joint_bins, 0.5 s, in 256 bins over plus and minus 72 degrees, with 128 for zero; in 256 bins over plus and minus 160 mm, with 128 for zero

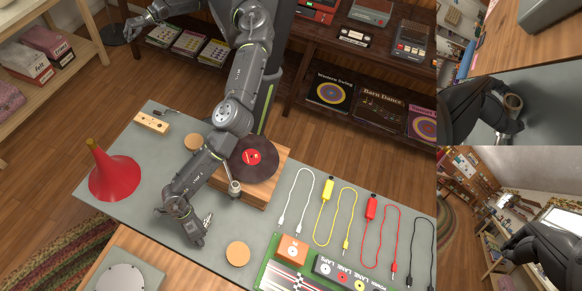R joints -23 35 4 125 31 -24 3, 461 -260 149, 59 16 -79, 76 21 61, 0, tips 13 37 103, 20 43 106, 4 42 105, -9 35 51, -18 34 46. L joints 65 58 -107 42 75 -65 87, 412 641 19, -26 -14 -95, 9 -99 12, 53, tips 13 -7 104, 20 -72 106, 5 -72 105, -8 -34 56, -18 -33 50. Torso joints 769. Base. Camera 445 882 989, -19 -48 -85, -95 32 3

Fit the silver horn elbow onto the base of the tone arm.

128 128 128 128 128 128 128 0 128 128 128 128 128 128 128 128 128 128 128 128 128 128 128 128 128 128 128 128 128 128 130 128 123 128 127 133 127 128 133 128 128 128 128 128 128 128 128 128 128 128
